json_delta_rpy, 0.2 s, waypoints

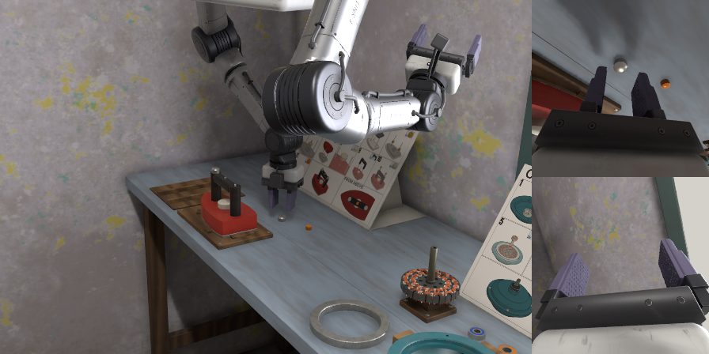R 230 -275 514, 76 17 62, 30 -95 -12, 94. L 228 163 49, 0 0 -100, 38 -92 0, 36. Base. Camera -880 -968 696, 64 69 -34, 74 -68 1

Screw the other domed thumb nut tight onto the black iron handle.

{"right": {"position": {"x": 0.0, "y": 0.0, "z": 0.1}}, "left": {"position": {"x": 0.7, "y": 0.7, "z": -15.0}}, "base": {"forward": -0.1, "left": -0.1, "turn_left": 0.0}}
